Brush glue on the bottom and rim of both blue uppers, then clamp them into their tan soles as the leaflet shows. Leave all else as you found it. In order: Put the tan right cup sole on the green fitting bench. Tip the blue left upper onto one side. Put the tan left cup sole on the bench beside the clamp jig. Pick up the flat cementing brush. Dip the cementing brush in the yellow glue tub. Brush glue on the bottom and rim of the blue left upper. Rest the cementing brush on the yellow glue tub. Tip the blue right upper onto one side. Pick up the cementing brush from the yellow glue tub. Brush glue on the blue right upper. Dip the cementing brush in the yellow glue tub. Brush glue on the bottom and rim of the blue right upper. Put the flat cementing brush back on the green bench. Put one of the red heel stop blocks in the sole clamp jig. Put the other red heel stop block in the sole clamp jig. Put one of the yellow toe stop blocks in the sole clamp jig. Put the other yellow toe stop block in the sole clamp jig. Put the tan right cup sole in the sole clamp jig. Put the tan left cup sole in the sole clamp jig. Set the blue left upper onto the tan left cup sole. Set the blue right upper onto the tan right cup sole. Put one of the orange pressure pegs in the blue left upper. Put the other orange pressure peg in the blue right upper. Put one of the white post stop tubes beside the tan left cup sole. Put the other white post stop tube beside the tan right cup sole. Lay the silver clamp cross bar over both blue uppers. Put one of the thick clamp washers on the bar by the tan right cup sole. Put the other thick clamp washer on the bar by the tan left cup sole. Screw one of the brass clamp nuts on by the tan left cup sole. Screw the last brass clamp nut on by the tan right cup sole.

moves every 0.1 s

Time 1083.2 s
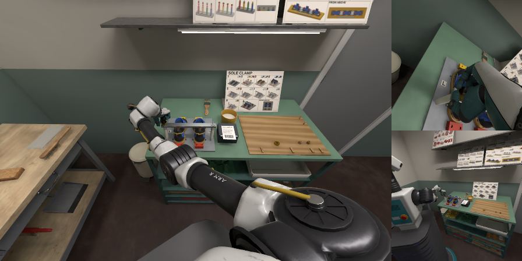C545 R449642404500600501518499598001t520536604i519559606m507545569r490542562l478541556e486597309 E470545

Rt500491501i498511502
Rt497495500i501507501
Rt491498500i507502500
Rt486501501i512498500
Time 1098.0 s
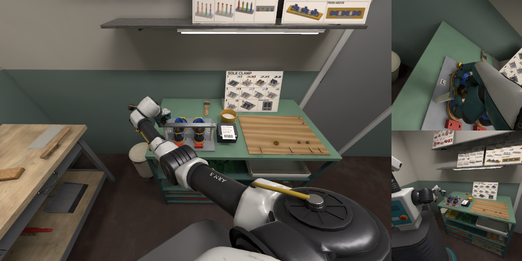C545 R449642404500600501518499598004t512533607i524559607m507545569r490542562l478541556e486597310 E470545

Rt506504496i496499499
Ri496500499
Rt503503498
Rt499493502i497507502
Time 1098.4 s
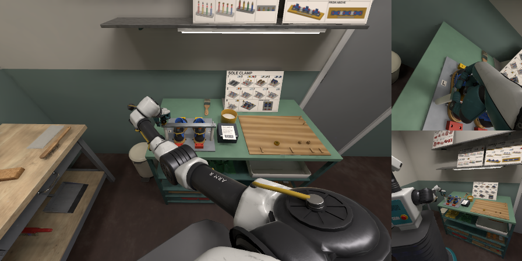C545 R449642404500600501518499598001t518536604i519559606m507545569r490542562l478541556e486597309 E470545

Rt499491502i498511502
Rt499491502i499511502
Rt497496500i503507501
Rt492499500i508501500
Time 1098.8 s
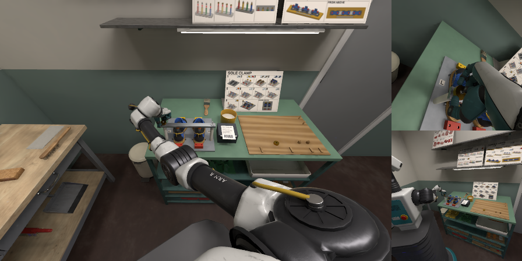C545 R450642404500600501518499598016t517527606i518570608m507545569r490542562l478541556e486597309 E470545

Rt488502500i512497500
Rt488503500i511495500
Rt493505500i505494500
Rt500508499i499492499
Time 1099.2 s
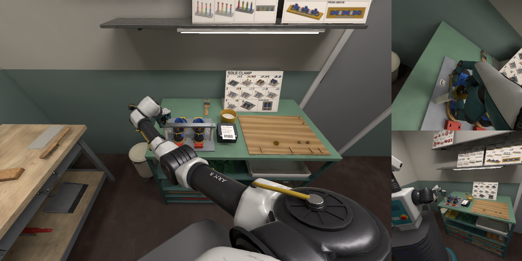C545 R449642404500600501518499598012t504528606i531566608m507545569r490542562l478541556e486597309 E470545

Rt505511498i495490497
Rt507510498i495492497
hold
Rt506508498i498499500
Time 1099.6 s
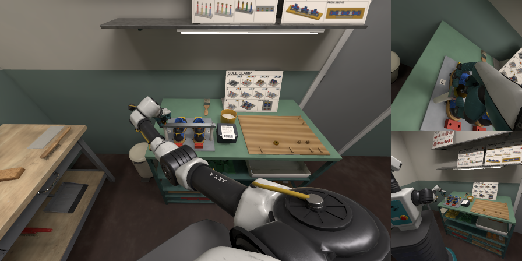C545 R449642404500600501518499598005t507531607i527558606m507545569r490542562l478541556e485597310 E470545

Rt506507497i497499499
Rt506506496i496500499
Rt507506495i496500499
R502498501t505504496i496500499
